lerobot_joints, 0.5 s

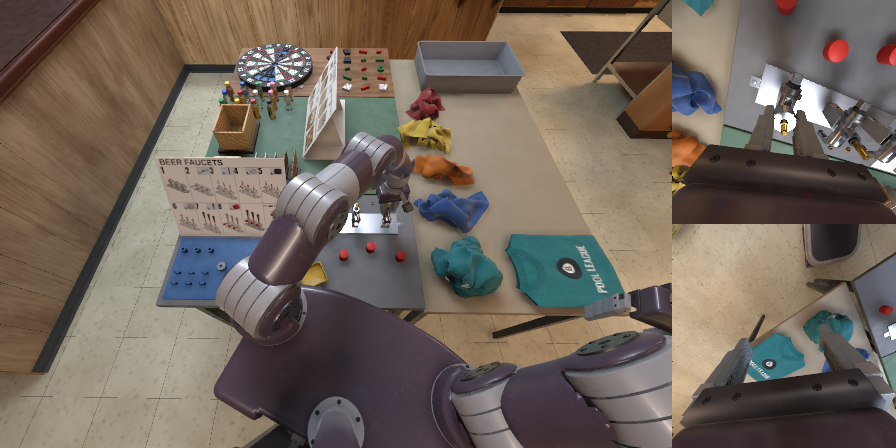R joints 43 25 -5 119 0 41 -43, 323 -434 360, 0 0 -100, 0 100 0, 94. L joints -12 63 25 52 0 39 46, 555 84 115, 2 0 -100, -57 82 -1, 29. Torso joints 915. Base. Head 25 60. Camera 4 27 918, 45 21 -87, 42 -91 0
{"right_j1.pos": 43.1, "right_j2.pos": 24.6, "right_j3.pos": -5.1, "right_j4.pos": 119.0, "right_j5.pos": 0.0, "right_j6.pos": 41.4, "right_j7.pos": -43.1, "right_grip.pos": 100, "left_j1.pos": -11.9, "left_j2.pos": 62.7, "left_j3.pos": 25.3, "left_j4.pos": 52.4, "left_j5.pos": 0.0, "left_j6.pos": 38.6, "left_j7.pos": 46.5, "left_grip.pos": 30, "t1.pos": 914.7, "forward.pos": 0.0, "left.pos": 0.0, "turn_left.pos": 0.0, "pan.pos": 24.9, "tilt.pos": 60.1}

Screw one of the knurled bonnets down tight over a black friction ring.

{"right_j1.pos": 43.2, "right_j2.pos": 24.6, "right_j3.pos": -5.2, "right_j4.pos": 119.2, "right_j5.pos": 0.0, "right_j6.pos": 41.4, "right_j7.pos": -43.2, "right_grip.pos": 100, "left_j1.pos": -12.0, "left_j2.pos": 61.6, "left_j3.pos": 28.1, "left_j4.pos": 50.2, "left_j5.pos": -0.4, "left_j6.pos": 39.3, "left_j7.pos": -17.9, "left_grip.pos": 25, "t1.pos": 914.6, "forward.pos": -0.1, "left.pos": -0.1, "turn_left.pos": 0.0, "pan.pos": 24.9, "tilt.pos": 60.1}
